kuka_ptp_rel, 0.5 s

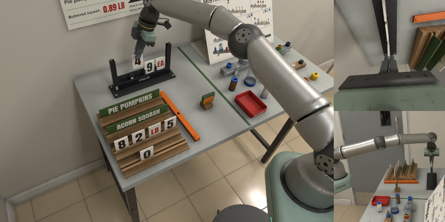R joints 54 74 53 35 -32 77 -68, 650 -424 159, 26 21 -94, -62 78 0, 4. Torso joints 591. Camera 416 369 807, 8 -63 -77, -98 -17 4

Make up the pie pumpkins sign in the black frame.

PTP_REL {A1 0.15, A2 0.66, A3 -0.33, A4 0.52, A5 0.00, A6 -1.07, A7 -0.19}
GRIP(0.0)
